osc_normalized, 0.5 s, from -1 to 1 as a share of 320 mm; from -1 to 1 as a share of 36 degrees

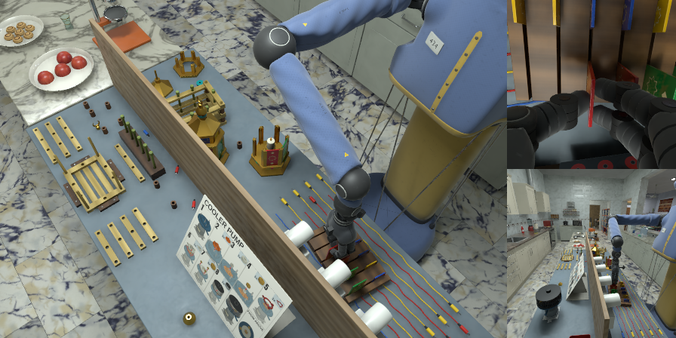R 657 202 918, 0 6 -100, 8 99 6, 0, tips 0 -11 176, 15 10 178, -15 10 178. Base. Camera 1185 537 2202, -30 -47 -83, -85 53 0

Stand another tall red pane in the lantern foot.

[0.000, 0.000, 0.061, 0.000, 0.000, 0.000, 1.00, 0.000, 0.000, 0.000, 0.000, 0.000, 0.000, 0.000, -0.004, -0.001, 0.000, 0.000, 0.000]
